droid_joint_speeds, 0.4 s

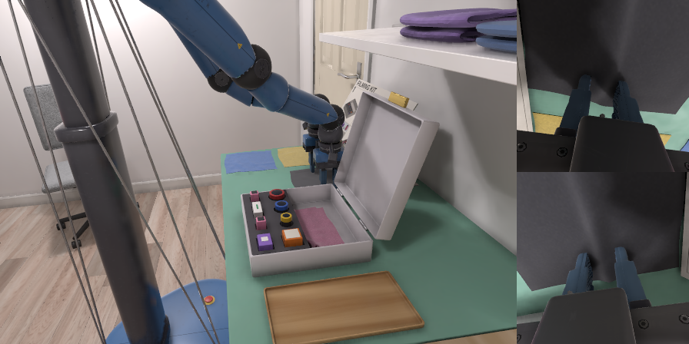R joints -29 37 26 0 -64 -58, 531 32 13, 0 -1 -100, 100 -6 0, 28. L joints -5 20 56 0 -76 -85, 534 175 14, 0 1 -100, -100 0 0, 28. Torso joints 795. Base. Camera 228 -870 517, 8 90 -43, 99 -12 -6

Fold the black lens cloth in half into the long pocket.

[0.00, 0.00, 0.00, 0.00, 0.00, 0.00, 0.82, 0.00, 0.00, 0.01, -0.01, 0.00, 0.01, 0.83, 0.000, 0.000, 0.000, 0.000]
